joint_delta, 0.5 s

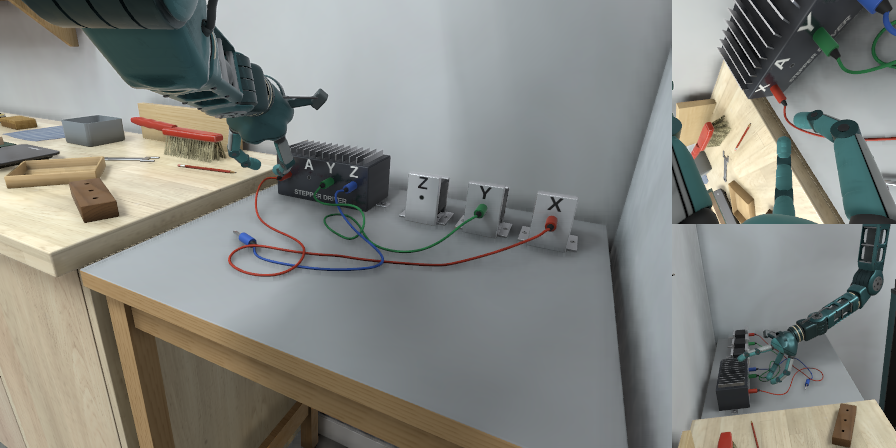R joints -25 -1 77 -100 -9 -69, 511 185 89, 56 27 -78, -79 -9 -60, 90, tips 0 -116 131, 19 11 152, -19 11 152. Torso joints 839. Base. Camera -91 -218 271, 84 38 -39, 42 -91 1

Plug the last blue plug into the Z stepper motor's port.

R621434602442795439501t500500499i500500500m500500500 B500500500
